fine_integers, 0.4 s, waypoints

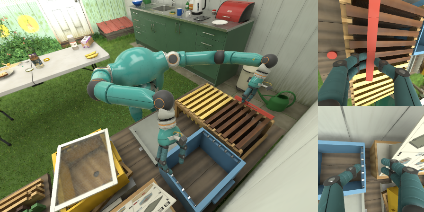R 740 -66 1020, 53 -9 -84, 23 -94 25, 46, tips 0 -32 145, 12 31 146, -12 31 146. L 525 503 919, 10 -36 -93, 21 -90 37, 11, tips 0 13 144, 12 -15 146, -12 -15 146. Base. Camera 934 -159 1528, -68 21 -70, 37 93 -8
73970,-6574,101961,28241,4346,7893,4558,0,-3157,14524,1152,3111,14646,-1151,3112,14646,52456,50262,91914,27423,3185,806,1143,0,1341,14385,1152,-1499,14590,-1152,-1527,14585,0,0,0

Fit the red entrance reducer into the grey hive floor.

73961,-6582,101965,28246,4349,7899,4567,0,-3232,14554,1152,3047,14682,-1152,3047,14682,52175,35239,91940,27818,3241,637,47,0,-1461,12749,1151,945,13443,-1151,798,13506,1,3,1
